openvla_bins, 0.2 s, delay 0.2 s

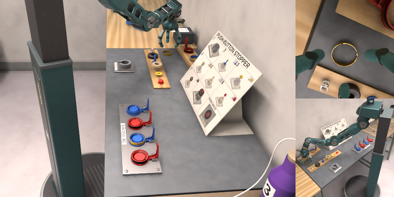R 122 -321 1651, -5 84 54, 7 54 -84, 74, tips 0 -46 152, 39 23 152, -39 23 152. Base. Camera 1486, 5 -84 -54

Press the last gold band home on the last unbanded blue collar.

127 141 136 128 128 128 130 128 128 128 128 128 128 128 128 128 128 128 128
